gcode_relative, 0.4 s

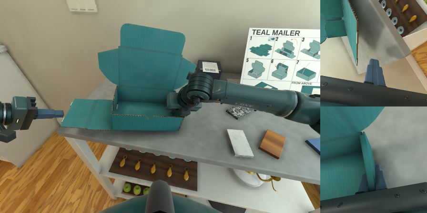R 515 -57 23, 48 22 -85, 12 -98 -18, 9. L 464 359 55, 58 -58 -57, -8 66 -75, 0. Base. Head 0 42. Camera 113 0 406, 74 0 -67, 0 -100 0

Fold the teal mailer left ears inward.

T1 G91 G1 X0.0 Y0.0 Z0.0 A0.0 B0.0 C0.0 S0.0
T2 G91 G1 X5.4 Y-45.7 Z-12.8 A-1.8 B-0.4 C-0.2 S0.3
